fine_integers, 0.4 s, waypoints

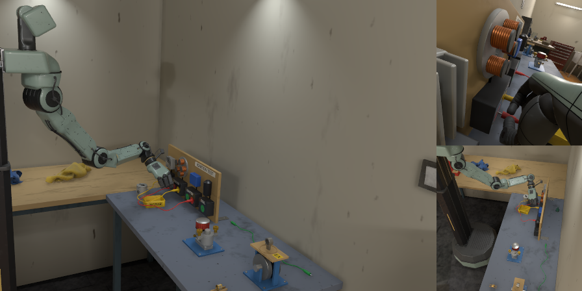R 719 133 52, 36 -16 -92, -4 -99 15, 0, tips 22 43 129, 24 67 131, 8 54 76, -13 52 67. Base. Camera -209 -1762 830, 52 82 -24, 85 -52 7
71897,13324,5229,29318,-139,5543,0,2214,4318,12873,2444,6695,13123,837,5375,7589,-1338,5157,6738,0,0,0

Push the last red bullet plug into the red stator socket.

72568,13407,5295,29123,-6,6450,0,2458,5912,12078,2821,4911,11844,835,5426,7535,-1341,5140,6763,4,0,0
